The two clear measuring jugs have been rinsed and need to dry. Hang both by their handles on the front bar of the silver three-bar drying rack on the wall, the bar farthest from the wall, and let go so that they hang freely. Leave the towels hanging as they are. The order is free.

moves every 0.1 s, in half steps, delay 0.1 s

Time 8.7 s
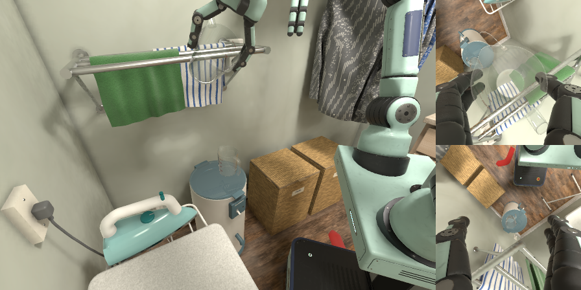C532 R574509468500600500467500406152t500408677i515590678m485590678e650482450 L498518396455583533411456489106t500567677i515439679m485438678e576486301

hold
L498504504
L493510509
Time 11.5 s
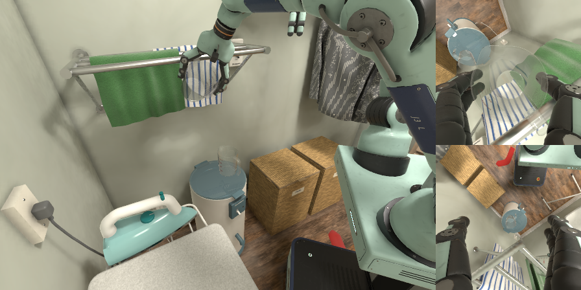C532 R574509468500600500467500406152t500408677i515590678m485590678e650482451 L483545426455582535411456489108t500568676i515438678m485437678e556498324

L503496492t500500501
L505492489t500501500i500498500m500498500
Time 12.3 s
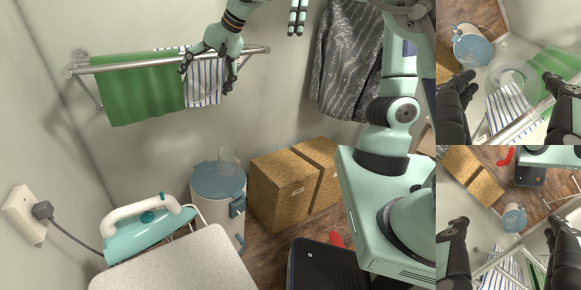C532 R574509468500600500467500406152t500408677i515590678m485590678e650482450 L490540414455583534411456489138t500582677i515422679m485422678e563492312

L565554450503494490500t500503501i500491500m500492500
L563584480501494488500t500503500m500495499
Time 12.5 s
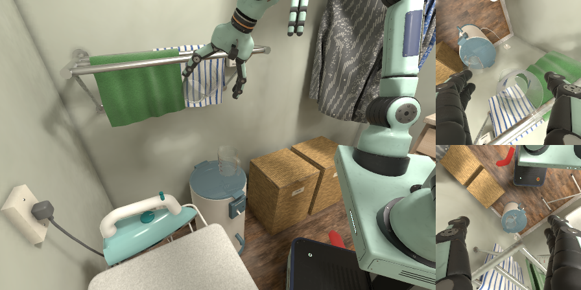C532 R574509468500600500467500406152t500408677i515590678m485590678e650482451 L496542406457583535410458487150t500587677i515414679m485415678e569489304

L557602509502494486500t500502500i500498500m500498500e495504493
L546608532504492484500t500503499
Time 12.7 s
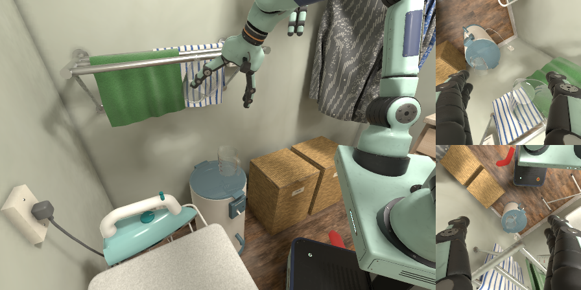C532 R574509468500600500467500406152t500408677i515590678m485590678e650482451 L503550403459584535409462484152t500589677i515410678m485410678e573487300

L537608547504492484500
L531604560504492486500
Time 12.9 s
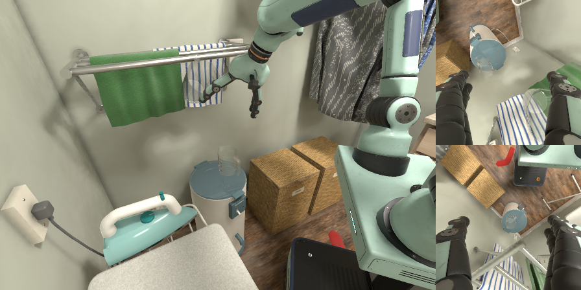C532 R574509468500600500467500406152t500408677i515590678m485590678e650482451 L509562406462586535408467481152t500592677i515409678m485409678e570488302

L526602568504492486500
L519602573506492487500
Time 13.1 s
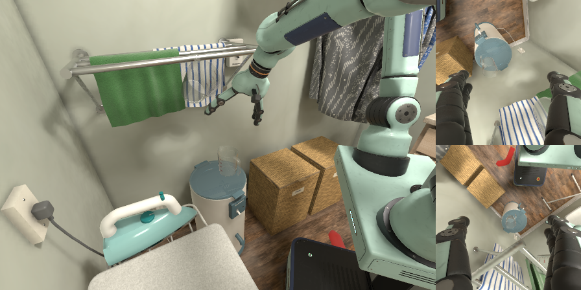C532 R574509468500600500467500406152t500408677i515590678m485590678e650482450 L512573412466587535407472478152t500592677i515409678m485410678e565491307

L515602576506492485500
L512598580506492485500
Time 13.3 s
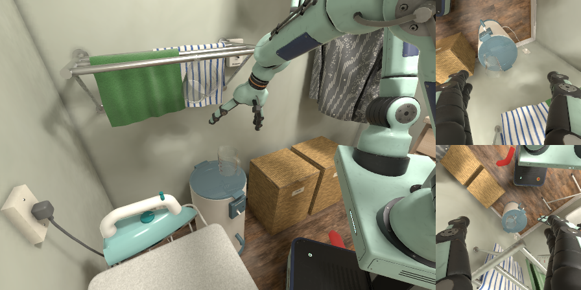C532 R574509468500600500467500406152t500408677i515590678m485590678e650482450 L514584420469588535406477474152t500592676i515409678m485410678e559495315

L506596583506492487500
L501596587505492489500
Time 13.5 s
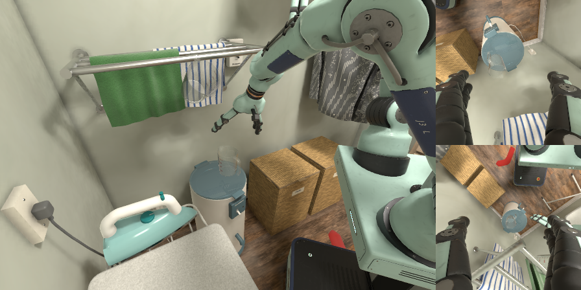C532 R574509468500600500467500406152t500408677i515590678m485590678e650482450 L516595429473590536406484471152t500592676i515409678m485410678e553500323

L497596588505494489500
L491592588505494489500e457580583
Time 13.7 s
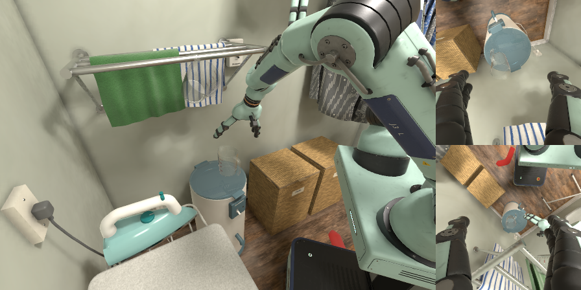C532 R574509468500600500467500406152t500408677i515590678m485590678e650482450 L517606438477590536406489468152t500592676i515409678m485410678e549507333

L487590587505494491500e464584580
L483590585505494493500e472588579
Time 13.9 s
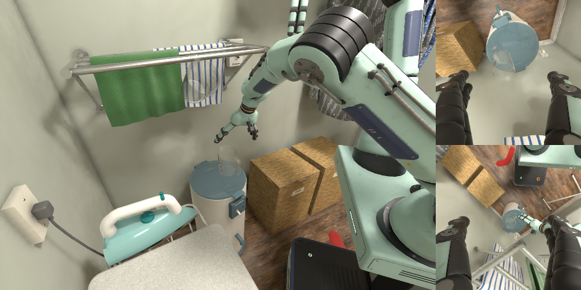C532 R574509468500600500467500406152t500408677i515590678m485590678e650482450 L516616447480591537406494465152t500592676i515409678m485410678e544515342

L480590582505494495500
L477586576504496497500
